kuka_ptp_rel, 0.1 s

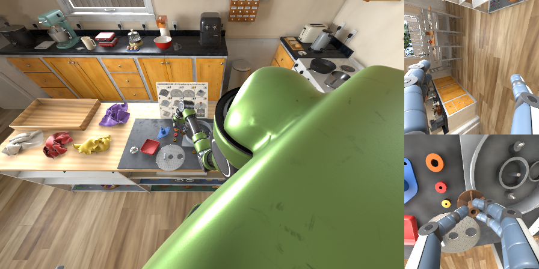R joints 31 16 87 31 -87 118, 535 -443 130, -7 -4 -100, -84 -54 9, 7, tips 0 -12 144, 12 9 146, -12 13 147. L joints 30 -18 140 0 -107 0, 408 408 267, 71 41 -57, -49 -28 -82, 126, tips 0 75 145, 12 -74 147, -12 -74 147. Torso joints 768. Base. Head -54 56. Camera 75 -58 922, 33 -45 -83, -81 -59 0

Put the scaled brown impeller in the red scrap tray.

R: PTP_REL {A1 -2.70, A2 0.63, A3 -1.18, A4 -0.83, A5 1.79, A6 2.04}
R: GRIP(0.0)
R: SET_thumb({thumb_x 0.0, thumb_y 1.1, thumb_z 0.0})
